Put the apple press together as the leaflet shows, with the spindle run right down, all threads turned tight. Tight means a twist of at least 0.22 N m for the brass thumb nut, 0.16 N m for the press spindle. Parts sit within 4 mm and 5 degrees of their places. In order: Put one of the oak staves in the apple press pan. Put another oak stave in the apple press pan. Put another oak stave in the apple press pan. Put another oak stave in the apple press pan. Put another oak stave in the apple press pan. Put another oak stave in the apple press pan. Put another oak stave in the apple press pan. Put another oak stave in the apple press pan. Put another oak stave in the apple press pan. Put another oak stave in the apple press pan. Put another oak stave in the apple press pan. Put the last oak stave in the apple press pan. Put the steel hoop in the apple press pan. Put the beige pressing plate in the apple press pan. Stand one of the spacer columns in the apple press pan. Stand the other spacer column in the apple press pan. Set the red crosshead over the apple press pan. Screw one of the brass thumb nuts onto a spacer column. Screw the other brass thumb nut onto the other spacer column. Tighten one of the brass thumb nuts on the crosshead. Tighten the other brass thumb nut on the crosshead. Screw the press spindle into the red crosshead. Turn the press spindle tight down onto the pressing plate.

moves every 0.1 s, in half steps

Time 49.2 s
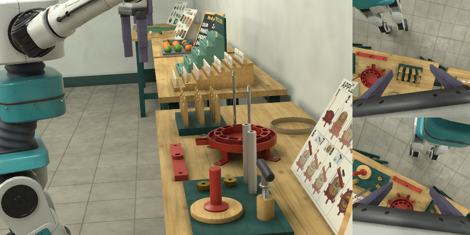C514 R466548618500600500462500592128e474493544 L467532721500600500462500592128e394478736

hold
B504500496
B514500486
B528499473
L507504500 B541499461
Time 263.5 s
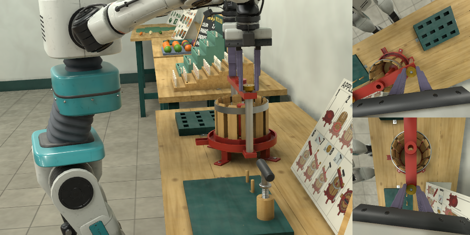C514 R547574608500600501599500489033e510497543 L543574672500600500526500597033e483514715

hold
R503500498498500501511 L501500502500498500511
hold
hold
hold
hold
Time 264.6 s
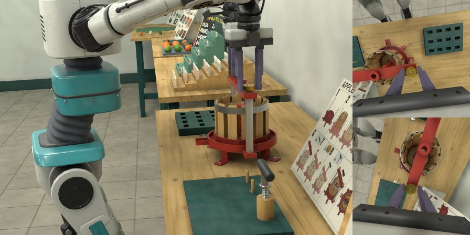C514 R547574608499600500595501532044e510498543 L543574672499600500483500599044e483514715

R503500501500398500500 L500500500500398500500
R503500501500398500500 L500500500500398500500
R502502499500398500500e502510496 L500500500500398500500
R500500500500398500500 L500500500500398500500
R500500500500398500500 L500500500500398500500
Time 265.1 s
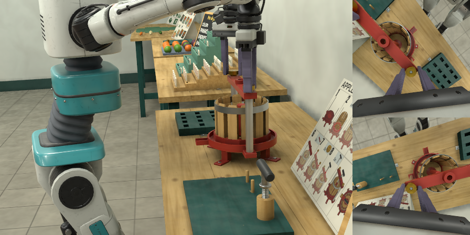C514 R548574608500600500526500597044e511501543 L543574672499600500409500541044e483513715

R501500502500400500500e502508499 L500500500500398500500
R501500502500400500500 L502500499500398500500
R499500503500398500500 L500500500499398498500
R500500500500398500500e502508499 L500500500499398498500
R501500502500398500500 L500500500500398500500
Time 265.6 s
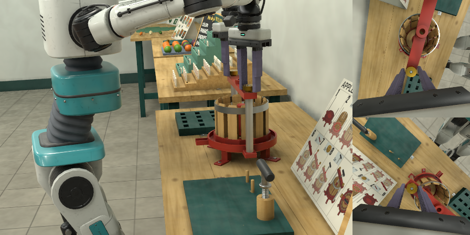C514 R548574608500600500442500582044e512504542 L543574672500600499411500455044e482512716

R500500500500398500500e500504500 L500500500501398502500e499488496
R498500501500398500500 L500500500500400500500
R498500501499398498500 L500498500500400500500
R498500501499398498500e501506497 L500500500500398500500
R498500501500398500500 L502500499500398500500
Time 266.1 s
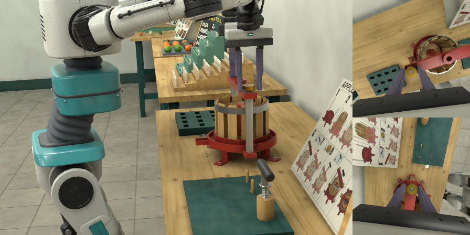C514 R548574608500600500401500487044e512506542 L543574672500600500497500400044e482510715

R500500500500398500500 L500500500500398500500
R500502500500398500500e500502500 L500500500500398500500
R500500500500398500500 L500500500500398500500
R497498499500398500500 L500500500500398500500
R499500498500400500500 L500500500500398500500
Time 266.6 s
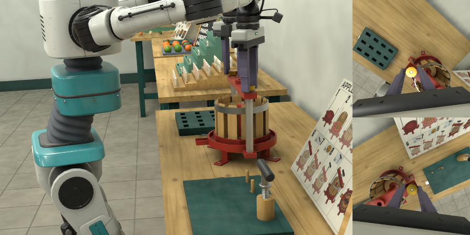C514 R547574608500600500447500415044e512508542 L543574672500600500576500435044e482509715

R499502498500406500500e501502502 L500500500500398500500
R500500500500442500500 L500500500500398500500
R498498501500480500500 L500500500500398500500
L500500500500400500500
R500500500 L498500501500406500500
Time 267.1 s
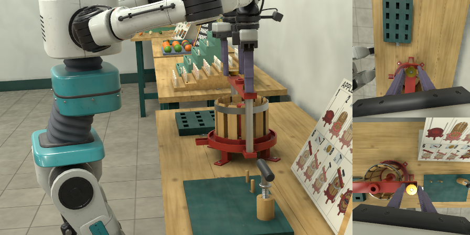C514 R547574608500600500490500400044e512508542 L543574672500600500594500535044e482507715

L498500501500442500500
L500500500500480500500
hold
hold
R500500500500500500460 L500500500500502500460
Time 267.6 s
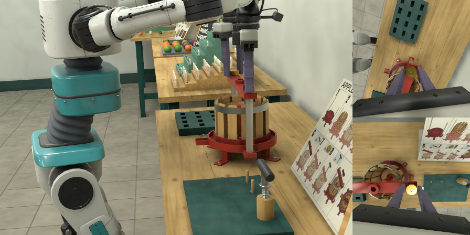C514 R547574608500600500490500401044e512508542 L543574672500600500586500551044e482507715

R500500500500500500460 L500500500500500500460
R500500500500500500460 L500500500500500500460
hold
R500500500500500500460 L500500500500500500462
hold
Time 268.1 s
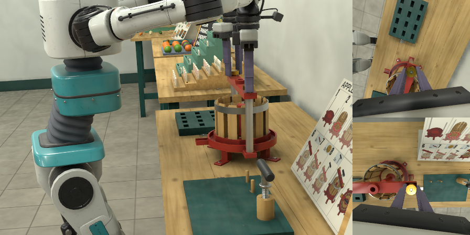C514 R547574608500600500490500401033e512508542 L543574672500600500586500551033e482507715

R499500503502508499500 L500500500500508500500
R501500504502546499500 L500500500500542500500
R502500503502586499500 L500500500500580500500
R502500503502604499500e499490503 L500500500500596500500
R502500503502608499500 L500500500501598502500
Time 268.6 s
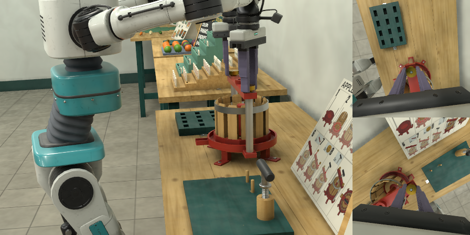C514 R547574608500600500432500427033e512507542 L543574672500600500600500492033e482508715

R503500505502608499500 L500500500501598502500
R503500505502608499500e499492503 L500500500500600500500
R505500504502608499500 L500500500500600500500
R505500504502608499500 L500500500500598500500
R507500503501610497500e499490503 L499500498500598500500
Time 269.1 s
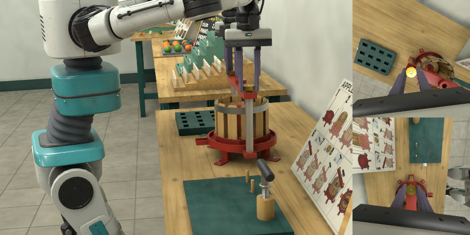C514 R547574608500600500401500510033e512506542 L543574672500600500560500420033e482510715

R507500503499610498500 L498500501500600500500
R507500503499608498500 L498500501500600500500
R508500502501608497500e499488506 L498500501500598500500
R508500502501608497500 L498500501500598500500
R507500500499608498500 L498500501500600500500
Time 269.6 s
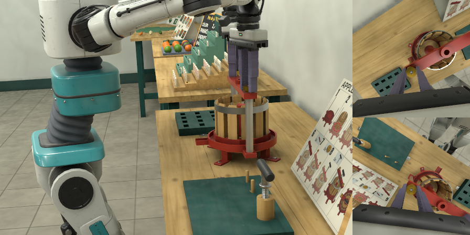C514 R547574608499600500467500594033e511503542 L543574672500600499460499408033e482511715

R507500500499610498500e498486504 L498500501502600499500
R507500500499610498500 L498500501502598499500
R506500498499608498500 L498500501500598500500
R506500498499602498500 L499500503500600500500
R506500498499564498500 L499500503502600499500
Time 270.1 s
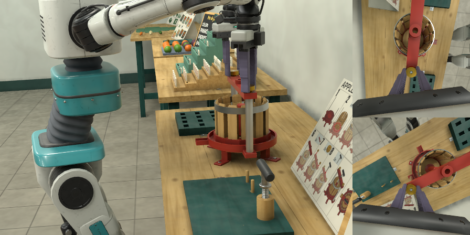C514 R547574608499600500558500581033e511501542 L543574672500600499402500480033e482512716

R506500498499524498500 L499500503502598499500
L499500503502598499500
L499500503502592499500
L499500503502558499500
hold
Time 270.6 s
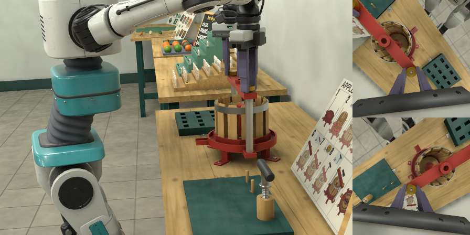C514 R547574608499600500561500579033e511501542 L543574672500600500412500548033e483513715

L501500502500508500500
hold
hold
R506500498499516498500e498492501
R506500498499524498500
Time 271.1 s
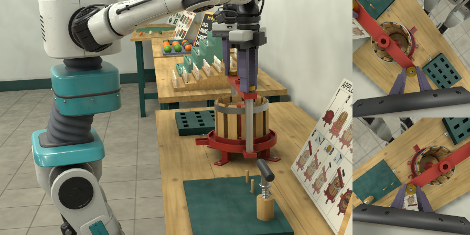C514 R547574608499600500565500576033e511500542 L543574672500600500413500549033e483513715

R505500497499520498500
hold
hold
R506500498499506498540 L501500502500502500522
R506500498499506498540
R505500497499506498540
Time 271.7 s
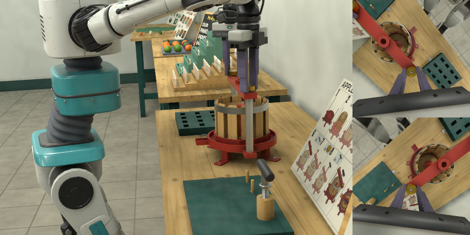C514 R547574608500600500569500572045e511500543 L543574672500600499413500549033e483513716

R502500499499504498540
R500500500500502500540
R500500500500500500540
R500500500500500500540
R500500500500500500528
